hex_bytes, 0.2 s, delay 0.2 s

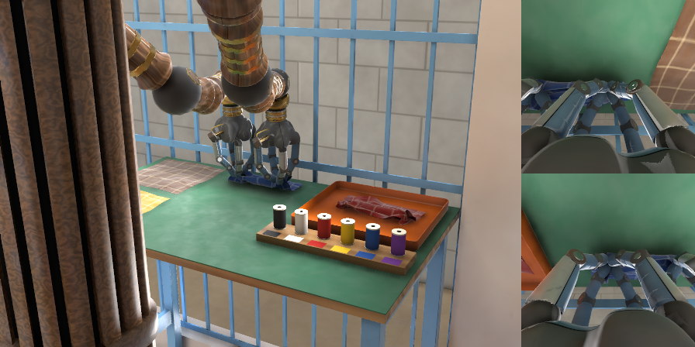R 39 594 1651, 2 100 4, -24 -3 97, 12, tips 0 -13 176, 12 0 174, 1 18 174, -9 3 176. L -86 595 1726, 3 100 4, -97 4 -24, 5, tips 0 9 178, 9 -1 178, 1 -16 173, -12 -4 179. Base. Camera 618, -1 33 94, 100 2 0

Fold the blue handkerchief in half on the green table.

7FD8047B97E57D87FDFFF8008008008008008008008008008008008007F17F07B083D7C7801FFF800800800800800800800800800800800800800800800
